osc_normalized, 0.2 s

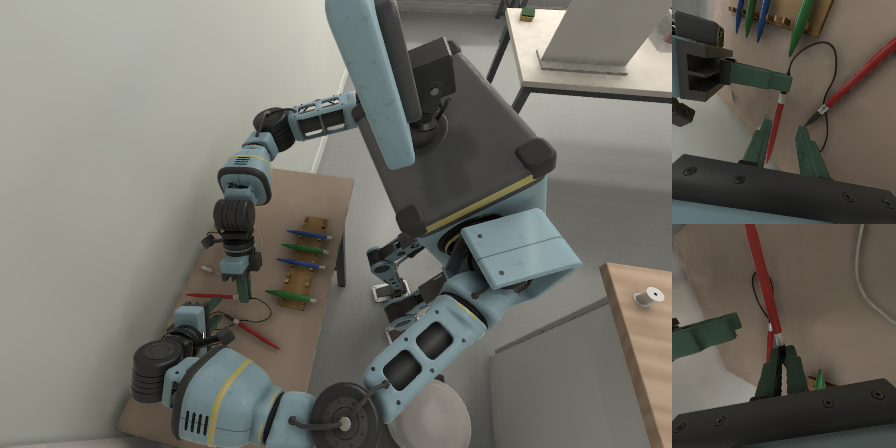R 549 96 54, 17 55 -82, -25 -78 -58, 8. L 612 126 80, -19 -66 -73, 21 70 -69, 32. Base. Camera 367 399 750, -10 -54 -84, -97 23 -4

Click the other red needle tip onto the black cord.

[0.008, 0.012, -0.043, -0.186, 0.062, -0.051, 1.00, -0.066, 0.077, 0.007, 0.079, -0.020, -0.023, 0.42, 0.000, 0.000, 0.000]
